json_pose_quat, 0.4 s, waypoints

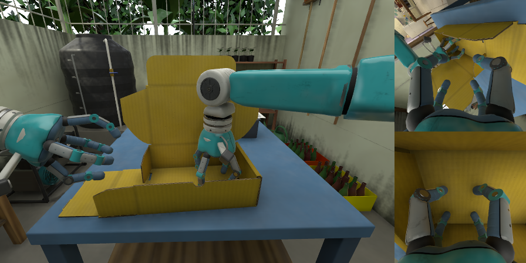R 521 -42 15, 1 0 -100, 64 77 1, 65, tips 0 -39 123, 38 0 123, 0 40 123, -38 0 123. L 449 167 119, 30 -83 -47, -40 34 -85, 64, tips 0 39 123, 39 0 123, 0 -38 123, -39 0 123. Base. Head 0 22. Camera 168 0 277, 93 0 -37, 0 -100 0
{"right": {"position": [0.521, -0.042, 0.015], "rotation": [0.003, 0.339, 0.941, 0.002], "gripper": 0.065, "thumb": [0.000, -0.039, 0.123], "index": [0.038, 0.000, 0.123], "middle": [0.000, 0.040, 0.123], "ring": [-0.038, 0.000, 0.123]}, "left": {"position": [0.449, 0.167, 0.119], "rotation": [0.022, -0.258, 0.818, -0.513], "gripper": 0.064, "thumb": [0.000, 0.039, 0.123], "index": [0.039, 0.000, 0.123], "middle": [0.000, -0.038, 0.123], "ring": [-0.039, 0.000, 0.123]}, "base": [0.000, 0.000, 0.000], "head": [0.001, 0.385]}

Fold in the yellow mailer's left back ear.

{"right": {"position": [0.518, -0.042, 0.004], "rotation": [0.005, 0.340, 0.941, -0.001], "gripper": 0.063, "index": [0.047, 0.000, 0.125], "middle": [0.000, 0.038, 0.123], "ring": [-0.037, 0.000, 0.123]}, "left": {"position": [0.400, 0.147, 0.103], "rotation": [0.068, -0.137, 0.857, -0.493], "middle": [0.000, -0.039, 0.123], "ring": [-0.038, 0.000, 0.123]}, "head": [-0.002, 0.386]}
